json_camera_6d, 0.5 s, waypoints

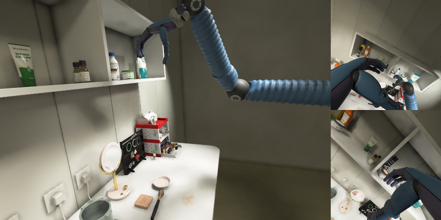R -52 -206 621, -24 92 30, -91 -32 25, 94, tips 15 -13 141, 23 96 143, 6 96 143, -11 97 138. L 179 -480 223, -5 15 99, 98 -16 8, 116, tips 15 27 139, 23 -111 142, 6 -111 142, -11 -111 137. Camera 601, -7 -98 -20
{"right": {"position": [-0.052, -0.206, 0.621], "rotation": [-0.329, 0.215, -0.920, -0.913, -0.321, 0.251], "gripper": 0.094, "thumb": [0.015, -0.013, 0.141], "index": [0.023, 0.096, 0.143], "middle": [0.006, 0.096, 0.143], "ring": [-0.011, 0.097, 0.138]}, "left": {"position": [0.179, -0.480, 0.223], "rotation": [-0.172, -0.975, 0.137, 0.984, -0.163, 0.078], "gripper": 0.116, "thumb": [0.015, 0.027, 0.139], "index": [0.023, -0.111, 0.142], "middle": [0.006, -0.111, 0.142], "ring": [-0.011, -0.111, 0.137]}}

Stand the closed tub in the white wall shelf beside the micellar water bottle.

{"right": {"position": [-0.053, -0.207, 0.620], "rotation": [-0.328, 0.215, -0.920, -0.913, -0.321, 0.251], "gripper": 0.094, "thumb": [0.015, -0.013, 0.141], "index": [0.023, 0.096, 0.143], "middle": [0.006, 0.095, 0.143], "ring": [-0.011, 0.097, 0.138]}, "left": {"position": [0.180, -0.480, 0.223], "rotation": [-0.172, -0.975, 0.138, 0.984, -0.162, 0.078], "gripper": 0.116, "thumb": [0.015, 0.027, 0.139], "index": [0.023, -0.111, 0.142], "middle": [0.006, -0.111, 0.142], "ring": [-0.011, -0.111, 0.137]}}
